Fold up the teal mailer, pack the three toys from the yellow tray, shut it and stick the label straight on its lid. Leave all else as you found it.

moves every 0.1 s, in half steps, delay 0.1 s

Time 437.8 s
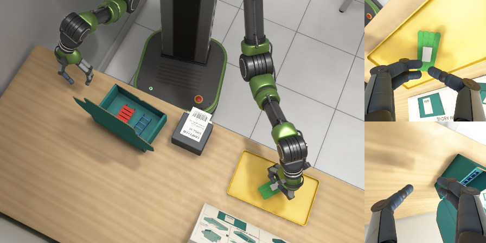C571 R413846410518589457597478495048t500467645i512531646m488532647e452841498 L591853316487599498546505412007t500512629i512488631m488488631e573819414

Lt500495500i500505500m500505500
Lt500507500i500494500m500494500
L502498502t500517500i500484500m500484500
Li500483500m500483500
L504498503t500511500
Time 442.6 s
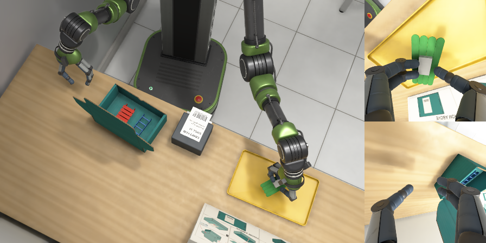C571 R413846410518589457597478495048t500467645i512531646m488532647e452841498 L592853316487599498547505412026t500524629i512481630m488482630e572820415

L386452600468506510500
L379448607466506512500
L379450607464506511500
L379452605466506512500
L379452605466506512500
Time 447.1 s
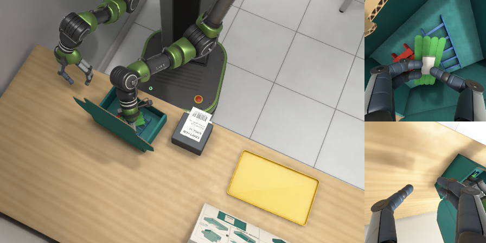C571 R413846410519587455597475494047t500467645i512531646m488532647e452841498 L458862377487599500530504405012t500517628i512487630m488487630e525830445

R499486496459566432500 Lt500503500i500497500m500497500
R499484496460570424500i500501501 L502492502t500504500i500496500m500496500
R501484494464572421500 L502466500t500507500i500492500m500492500
R499482492467570417500 L504438501t500509501i500489500m500489500
R501484492471568415500 L508412501t500506501
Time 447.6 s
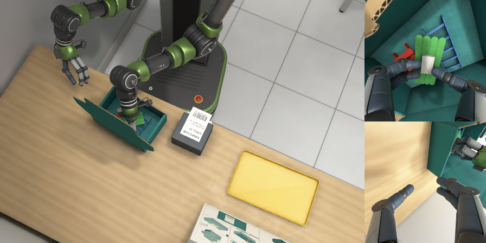C571 R413842408527557422560427467045t500468645i512531647m488531646e457840504 L458859377487599500530504405023t500522628i512482630m488482630e524829445

R501482492475564412500 L524406503
R503482492482562409500 L558416504t500501501
R501480490484558405500 L596434507
R502480488489556402500 L624448508
R504478488493550400500 L636454508
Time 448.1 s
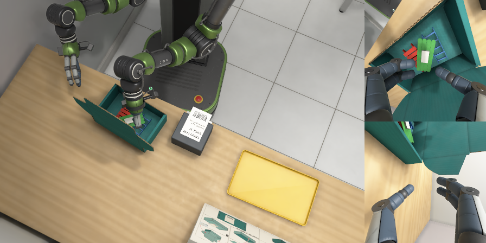C571 R412838405513528405484406470046t500468645i512531647m488531646e461840507 L469842378487599500530504405036t500527629i512474630m488474630e528831444

R502478488499546397500 L638458506501496504500
R500478488504540396500 L629464501502488512500
R500478486508534394500 L605474488508470531500
R500476486512526393500 L578484472513452552500
R498476486516518391500 L558492461521434567500
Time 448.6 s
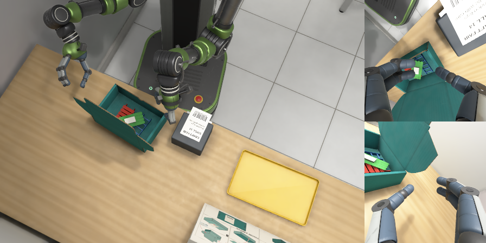C571 R412833402501525403416448486046t500468645i512531647m488531646e459840504 L495834377475597501539511409036t500527630i512474630m488474630e542835446

R498476488517512401500 L546498454526424576500
R499484494511506433500 L541500453534420577500
L539500453538418578500
L537500452544420576500
L537500452551420573500
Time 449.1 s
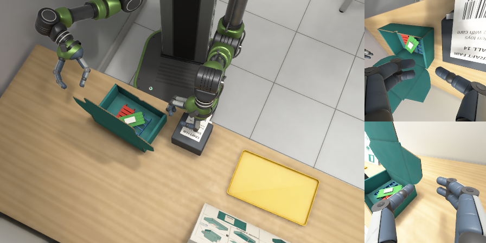C571 R412830400509531405400500490046t500468645i512531647m488531646e454841500 L504833367428569491562558448036t500527630i512474630m488474630e553837447

L535500452557422572500
L533500452561424571500
L533500452566428569500
L533500452570432566500
L533498452576436565500
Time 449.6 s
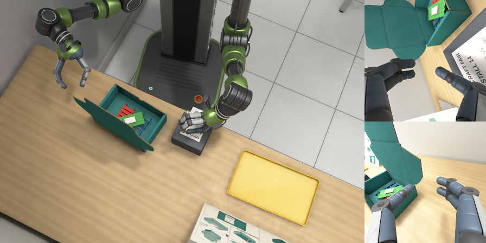C571 R412830400509531405400500490046t500468645i512531647m488531646e455841500 L510833355412534466531594513036t500527630i512474630m488474630e558837448

L531498452580440563500
L531498450587444562500
L531496450589450560500
L533496448595456557500
L533496448598462555500
